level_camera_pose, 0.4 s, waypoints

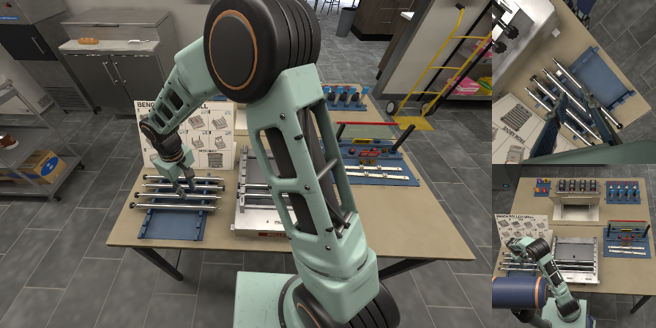R -205 581 374, 1 100 0, -51 0 -86, 31. Base. Head 3 50. Camera 716, 0 76 65, 100 0 0
R449645343501600500449500414031 B500500500 E500500

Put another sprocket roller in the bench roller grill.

R433650342500600500493500400031
